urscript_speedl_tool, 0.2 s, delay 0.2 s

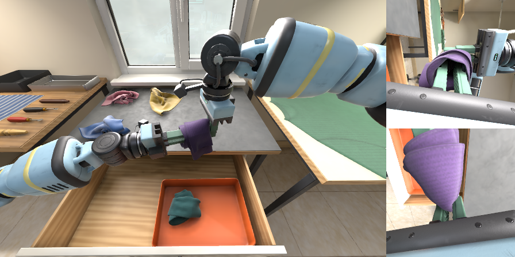R 55 271 279, 0 100 0, -23 0 97, 8. L -11 268 260, 97 -3 23, 3 -97 -23, 13. Base. Head 0 43. Camera 610, 0 68 73, 100 0 0

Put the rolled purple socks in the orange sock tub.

speedl(in_tool([0.000, 0.000, 0.000, 0.00, 0.00, 0.00]), a=5) # right
rq_move(243) # right
speedl(in_tool([0.000, -0.003, -0.026, 0.00, 0.00, 0.00]), a=5) # left
rq_move(224) # left
set_base([0.000, 0.000, 0.00])
set_head([0.00, 0.00])
